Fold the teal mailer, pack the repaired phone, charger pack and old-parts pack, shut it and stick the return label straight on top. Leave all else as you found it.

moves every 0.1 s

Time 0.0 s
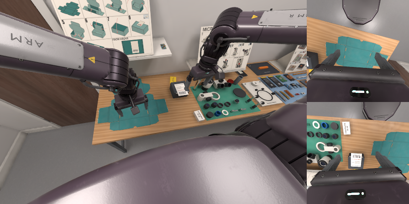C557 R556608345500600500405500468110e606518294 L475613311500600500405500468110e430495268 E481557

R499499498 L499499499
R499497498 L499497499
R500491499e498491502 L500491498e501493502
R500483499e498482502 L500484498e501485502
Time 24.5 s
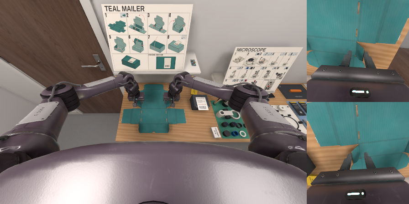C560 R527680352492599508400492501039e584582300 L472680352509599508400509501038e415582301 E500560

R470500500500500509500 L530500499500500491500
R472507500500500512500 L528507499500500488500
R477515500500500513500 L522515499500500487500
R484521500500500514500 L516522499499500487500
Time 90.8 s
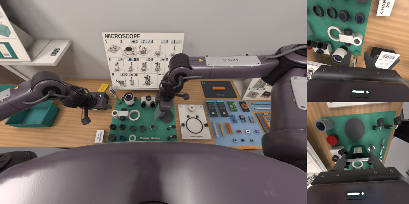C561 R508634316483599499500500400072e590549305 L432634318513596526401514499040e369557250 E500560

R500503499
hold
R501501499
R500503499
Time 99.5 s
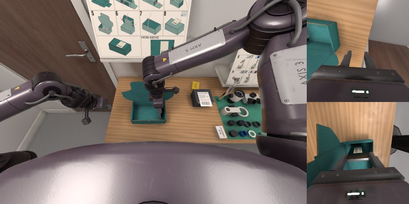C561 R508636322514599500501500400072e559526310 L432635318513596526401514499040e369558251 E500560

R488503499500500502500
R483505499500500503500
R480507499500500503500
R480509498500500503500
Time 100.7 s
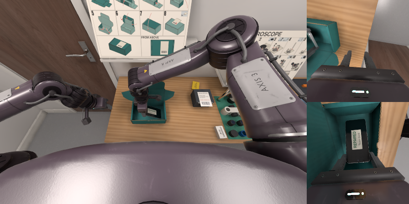C561 R485649321502600500501500400072e545540312 L432635318513596526401514499040e369558251 E500560

R489520499500500505500
R491520499500500505500
R492519499500500504500e494513500
R494518499
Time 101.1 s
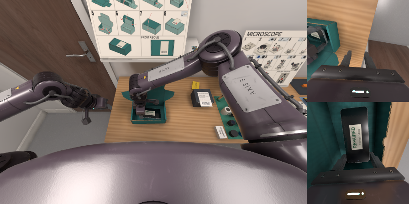C561 R480658321496600500501500400072e543546313 L432635318513596526401514499040e369558251 E500560

R496516499
R497514499
R498511499
R500508499
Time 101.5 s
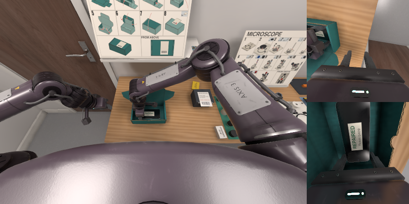C561 R478666321495600500501500400072e540551312 L432635318513596526401514499040e369558251 E500560

R501505498e502510500
Re502506500
R501501499
hold
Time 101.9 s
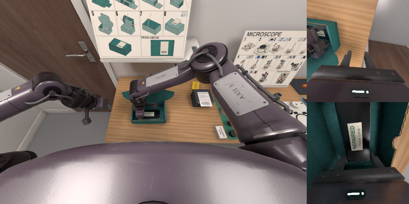C561 R478667321495600500502500400072e540553312 L432635318513596526401514499040e369558251 E500560

hold
R501499499
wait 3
R501499499500500500511
hold
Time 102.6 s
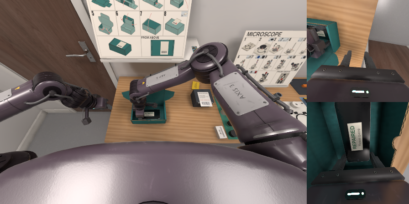C561 R478667321495600500502500400072e540553312 L432635318513596526401514499040e369558251 E500560

hold
hold
hold
hold
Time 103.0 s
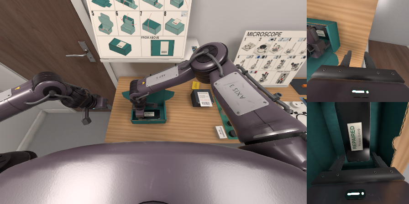C561 R478667321495600500502500400083e540553312 L432635318513596526401514499040e369558251 E500560

R500494499
R500481499
R503466499
R508453499
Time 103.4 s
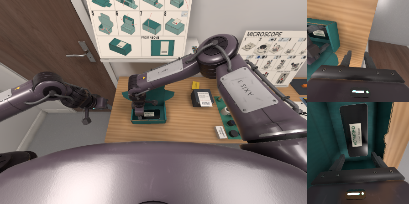C561 R478657321495600500502500400083e543548313 L432635318513596526401514499040e369558251 E500560

R519454498500500500503e522467500
R539472496500500499500
R556489495500499499505
R562496496499499499500
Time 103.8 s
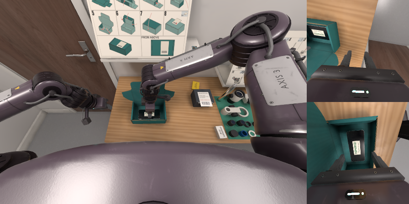C561 R497646320496600500502501400088e559537313 L432635318513596526401514499040e369558251 E500560

R561497497499499498506e547489492
R561498495e545488488
R560497495500499498500e547489484
R560497495e548495480
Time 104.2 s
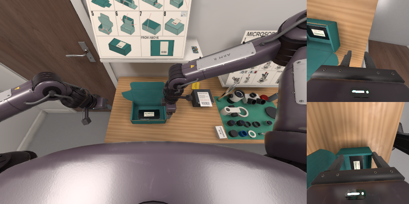C561 R523645318498600500504500400090e581532307 L432635318513596526401514499040e369557251 E500560

R560497495500500499503e557509474
R560497494500499499500e561523467
R560499489500499498500e557522461
R558499482e551520454
